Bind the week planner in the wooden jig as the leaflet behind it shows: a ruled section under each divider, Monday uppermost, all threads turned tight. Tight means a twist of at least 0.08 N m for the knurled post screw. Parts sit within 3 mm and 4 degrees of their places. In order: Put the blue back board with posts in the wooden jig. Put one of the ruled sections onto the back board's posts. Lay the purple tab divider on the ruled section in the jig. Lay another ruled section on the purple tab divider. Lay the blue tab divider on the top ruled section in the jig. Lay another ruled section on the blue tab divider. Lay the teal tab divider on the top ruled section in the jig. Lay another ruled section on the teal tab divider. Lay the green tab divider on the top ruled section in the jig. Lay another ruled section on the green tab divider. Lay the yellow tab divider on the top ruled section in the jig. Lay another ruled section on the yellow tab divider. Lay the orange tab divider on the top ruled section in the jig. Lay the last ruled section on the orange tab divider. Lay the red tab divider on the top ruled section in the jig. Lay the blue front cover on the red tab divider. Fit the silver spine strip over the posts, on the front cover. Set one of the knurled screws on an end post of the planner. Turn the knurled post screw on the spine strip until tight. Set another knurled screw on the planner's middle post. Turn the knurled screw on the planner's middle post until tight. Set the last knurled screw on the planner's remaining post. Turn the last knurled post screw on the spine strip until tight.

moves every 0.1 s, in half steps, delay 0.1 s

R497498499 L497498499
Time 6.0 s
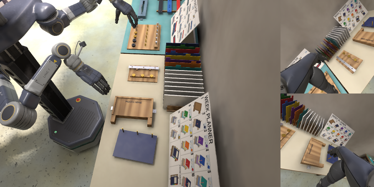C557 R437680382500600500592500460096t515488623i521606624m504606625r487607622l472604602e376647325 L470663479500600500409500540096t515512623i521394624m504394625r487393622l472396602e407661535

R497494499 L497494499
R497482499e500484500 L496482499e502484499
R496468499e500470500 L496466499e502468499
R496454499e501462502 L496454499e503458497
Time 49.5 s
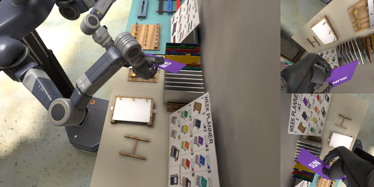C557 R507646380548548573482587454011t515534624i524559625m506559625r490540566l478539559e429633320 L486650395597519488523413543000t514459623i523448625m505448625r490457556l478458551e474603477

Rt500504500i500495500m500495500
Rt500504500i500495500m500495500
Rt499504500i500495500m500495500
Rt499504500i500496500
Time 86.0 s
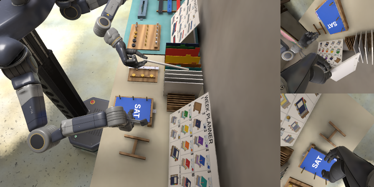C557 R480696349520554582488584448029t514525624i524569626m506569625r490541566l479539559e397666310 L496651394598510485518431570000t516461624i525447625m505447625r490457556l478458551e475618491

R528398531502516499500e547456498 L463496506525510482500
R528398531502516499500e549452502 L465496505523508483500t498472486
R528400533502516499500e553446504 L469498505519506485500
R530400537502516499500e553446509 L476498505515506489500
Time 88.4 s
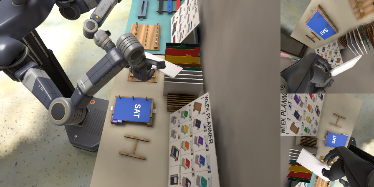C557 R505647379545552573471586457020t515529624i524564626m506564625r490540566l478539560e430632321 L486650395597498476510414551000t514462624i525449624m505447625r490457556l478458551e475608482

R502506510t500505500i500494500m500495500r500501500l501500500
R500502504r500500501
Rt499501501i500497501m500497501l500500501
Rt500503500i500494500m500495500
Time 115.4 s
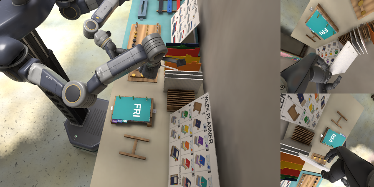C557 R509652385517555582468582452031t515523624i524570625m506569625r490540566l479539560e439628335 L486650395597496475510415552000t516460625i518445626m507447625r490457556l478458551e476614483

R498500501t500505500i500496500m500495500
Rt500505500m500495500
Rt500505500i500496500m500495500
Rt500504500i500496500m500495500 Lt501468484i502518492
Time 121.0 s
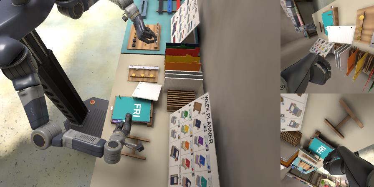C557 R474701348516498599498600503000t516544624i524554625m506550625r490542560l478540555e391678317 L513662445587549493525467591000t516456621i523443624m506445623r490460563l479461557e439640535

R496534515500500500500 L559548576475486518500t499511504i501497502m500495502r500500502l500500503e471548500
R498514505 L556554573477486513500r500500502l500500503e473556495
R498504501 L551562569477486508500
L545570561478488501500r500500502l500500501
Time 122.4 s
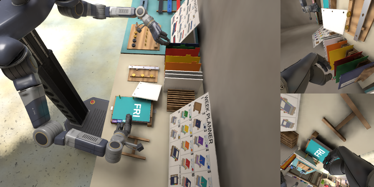C557 R474708351515497599498600503000t516544624i524554625m506550625r490542560l478540555e390681320 L534692471586550490511500599010t515466625i524441626m506441625r490460566l479461560e423672528

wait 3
L497486497502500499500t500508500i500492500m500492500
L490472493504502498500t500510500i500490500m500489500
L478454481507506497500t500509500i500491500
L467442471510510493500
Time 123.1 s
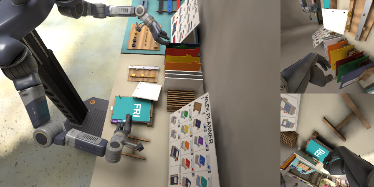C557 R474708351515497599498600503000t516544624i524554625m506550625r490542560l478540555e390681320 L533689470586550490512499599023t515472625i524434626m506434625r490460566l479461560e423671529

L455444459517514490500e503460525
L446454450521516488500e505458524
L439466444523518487500e503462521
L438478441523520487500
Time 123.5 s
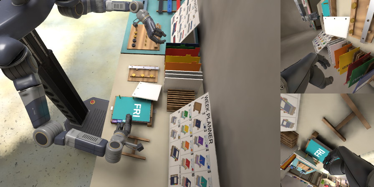C557 R474708351515497599498600503000t516544624i524554625m506550625r490542560l478540555e390681320 L524678462588545488521486597031t515476625i524430626m506430625r490460566l479461560e423663534

L438488441525522486500
L436494442525522488500
L436502442525520488500
L438508441525520486500
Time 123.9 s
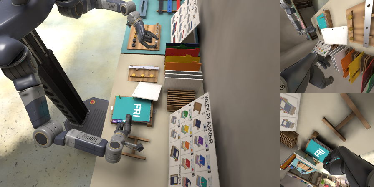C557 R474708351515497599498600503000t516544624i524554625m506550625r490542560l478540555e390681320 L511675449590540482533466588031t515476625i524430626m506430625r490460566l479461560e425657536

L436514442525520486500
L436520442523520487500
L438528441524520489500
L439534444524520489500
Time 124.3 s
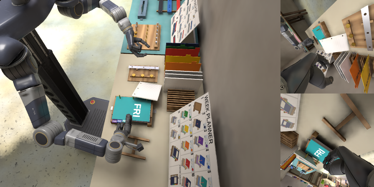C557 R474708350515497599498600503000t516544624i524554625m506550625r490542560l478540555e390681320 L497678436591534475541447574031t515476625i524430626m506430625r490460566l479461560e431656534

L443542447523520487500
L444548449521518488500
L447556452520516491500
L451562456518514492500
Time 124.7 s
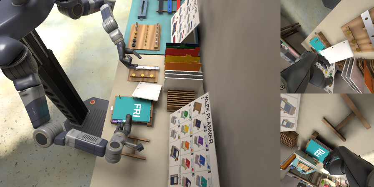C557 R474708350515497599498600503000t516544624i524554625m506550625r490542560l478540555e390681320 L485687424589531468545431557031t515476625i524430626m506430625r490460566l479461560e440661527

L458568462516514491500
L463574468514512491500
R498498501 L469580477513510494500
L476584482509508496500
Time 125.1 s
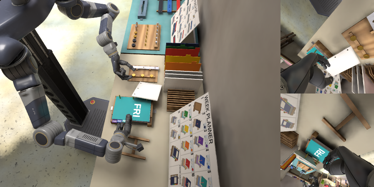C557 R474708350515497599498600503000t516544624i524554625m506550625r490542560l478540555e390681320 L476701415588530463545422544031t515476625i524430626m506430625r490460566l479461560e443670518

L483582488505506497500
L488574492
L494552496503502501500e486518493
L497528499e491510495
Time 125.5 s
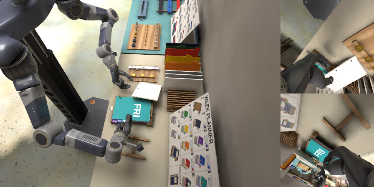C557 R474708350515497599498600503000t516544624i524554625m506550625r490542560l478540555e390681320 L472719411587529461544419538031t515476625i524430626m506430625r490460566l479461560e441676515

L499512503500500500500e497502499
L499502503
hold
hold
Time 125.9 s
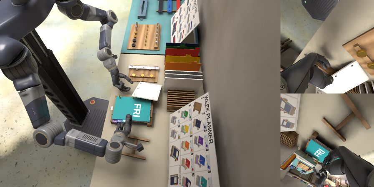C557 R474708350515497599498600503000t516544624i524554625m506550625r490542560l478540555e390681320 L472723411587530461545419537031t515476625i524430626m506430625r490460566l479461560e439677514

hold
hold
hold
L499500503
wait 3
L509504496500498496500
L520508491498496492500
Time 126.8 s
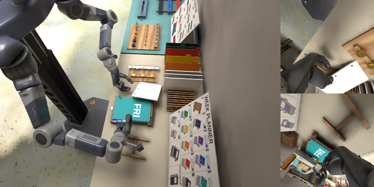C557 R474708350515497599498600503000t516544624i524554625m506550625r490542560l478540555e390681320 L472723411587530461545419537031t515476625i524430626m506430625r490460566l479461560e439677514

L529510487498494490500
L534510487497492488500
L534508489498494490500
L529502491498496492500t500494500i500505500m500504500
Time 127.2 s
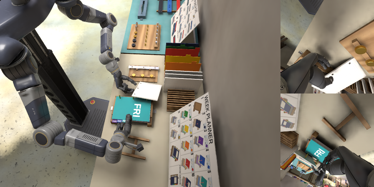C557 R474708350515497599498600503000t516544624i524554625m506550625r490542560l478540555e390681320 L479725409591523464537416540031t515476625i524430626m506430625r490460566l479461560e438681511

L522500494497498495500t500493500i500506500
L514500498498498496500i500506500m500504500
Lt500495500i500506500m500504500
L500498500t500495500i500506500m500504500
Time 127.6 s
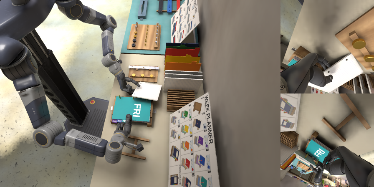C557 R474708350515497599498600503000t516544624i524554625m506550625r490542560l478540555e390681320 L484726407592519466532415542021t515470625i524435626m506434625r490460566l479461560e438683508

Lt500495500i500506500m500504500
Lt500495500i500506500m500505500
Lt500495500i500506500m500505500
Lt500495500i499501499m500505500
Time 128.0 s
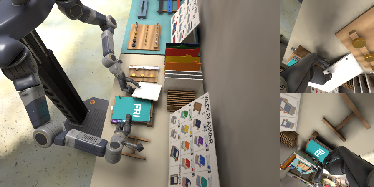C557 R474708350515497599498600503000t516544624i524554625m506550625r490542560l478540555e390681320 L484725407592518466532415542009t515465625i524442626m506439625r490460566l479461560e438683508

Rm501498499 Lt500495500m500505500
Lt500495499m500505500
Rm500499500 Lt500493498i499506499m500502499
Lt502483493i499511497m500507496r500500498l500500498e491506500
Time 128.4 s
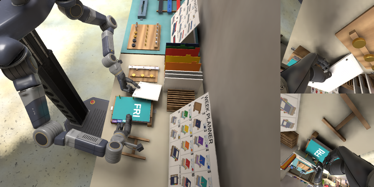C557 R474708350515497599498600503000t516544624i524554625m506550625r490542560l478540555e390681320 L484725407592518466532415542003t515461625i523442625m506443626r490460566l479461560e438683508

Rm499499499 L500494504497498495500t503474488i497515495m499512493r500500497l501500497
L499488507498494490500t503473486i497516493m499513492r500500497
L498480510497492488500t503475488i496517493m499514492r500500497l501499497
L498470510496492486500r500500497
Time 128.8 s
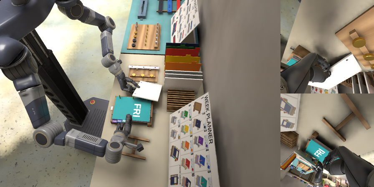C557 R474708350515497599498600503000t516544624i524554625m506550625r490542560l478540555e390681320 L485724408594515468528414543000t515457624i524444626m506444625r490460563l479461557e434685508

L501454506i496515494r500500497l500500498
L499440503498498496500m498513493r500500497l500500498
L499432503
L498430501i499516493r500499497l500499498e515496495
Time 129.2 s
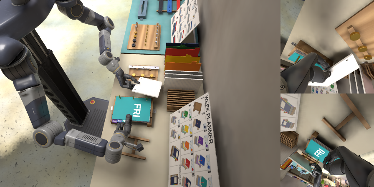C557 R474708350515497599498600503000t516544624i524554625m505551625r490542560l478540555e390681320 L485715409595509472521414546000t515457624i522445626m507444625r490460560l479460554e433685509

L498430501501500497500e514498491
R498498501 L498430501
L498432501i495513494r499499499l500499499
L498436501
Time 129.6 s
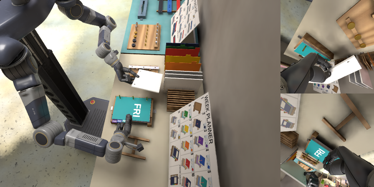C557 R474708350515497599498600503000t516544624i524554625m505551625r490542560l478540555e390681320 L485700409595508471521414546000t515458624i526447625m506444625r491459557l479459552e437683508

L500452500
L500472500i497515494r500498499l500500499
L498488501
hold
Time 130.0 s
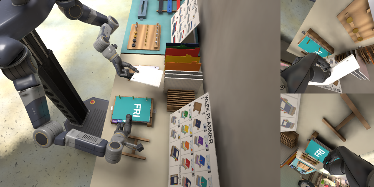C557 R474708350515497599498600503000t516544624i524554625m505551625r490542560l478540555e390681320 L485690409595508471521413545000t515458624i523445625m506444625r490458556l478458551e441682505

hold
Rm501498499
hold
Rm500498500
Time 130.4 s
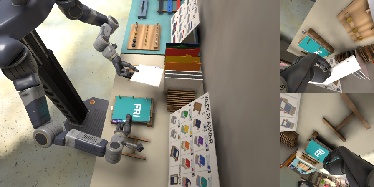C557 R474708350515497599498600503000t516544624i524554625m506551625r490542560l478540555e390681320 L485689409596508472521413546000t515458624i525446626m506444625r490457556l478458551e441682505

Rm499499500 L498498501499500498500
R497498497t500497500i500503500m500504500r500499501l501500501 L494496501501504497500
R497498493t499487501i501510501m500513501r500498503l501499503 L489496501502508495500
R495494485499498498500t499480500i501513500m500515500r500498504 L483494497505516491500
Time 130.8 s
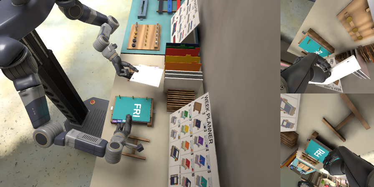C557 R474708350515497599498600503000t516543624i524555625m506553625r490541561l479540555e390681320 L484689409595507470521413545000t515458624i525446626m506444625r490457556l478458551e442682505

R493492481t499483500i500513500m500515500l500499503 L477490493506522489500
R490488478500496496500r500500502 L474490492508526488500e511476524
R488484479499494494500r500500502l500500502 L474492492509528485500e511472524
R488482483499494494500 L474492492509528485500e515466524
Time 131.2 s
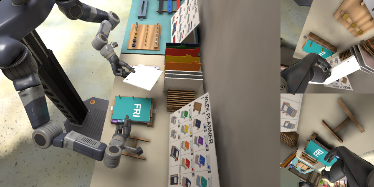C557 R472707345513497599500600503030t515524624i524570625m506570625r490540565l479539559e390680318 L480687407589501454520409537000t515458624i525446626m506444625r490457556l478458551e443678510

R488480488499494494500r500501501 L476492491509528485500t505474488e518462520
R487478491497494493500 L476494491509528485500e519460518
R487476491497494493500 L476494491509528485500e521460517
R486478493499492494500 L479494492509528485500e520458515
